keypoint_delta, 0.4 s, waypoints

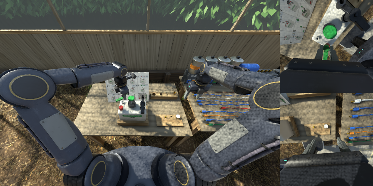R 346 490 393, 0 100 0, 100 0 0, 72. L -110 502 403, -1 100 0, 47 0 -89, 21. Base. Head 0 49. Camera 799, 0 75 66, 100 0 0

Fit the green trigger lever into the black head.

R500500500 L590493494499499525502499472 B500500500
